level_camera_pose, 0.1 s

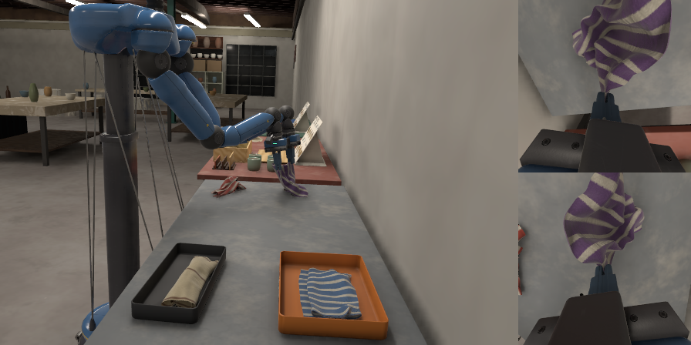R 99 405 1900, 16 99 -2, 98 -16 -13, 2. L 165 405 2043, 15 99 -6, -88 16 45, 3. Base. Camera 1342, 1 22 98, 100 -4 0
R525601725516599498598484487002 L541601761515599494412516545003 B500500500

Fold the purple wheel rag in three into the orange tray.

R528593722526596495595473483000 L543593760525596491411527538006
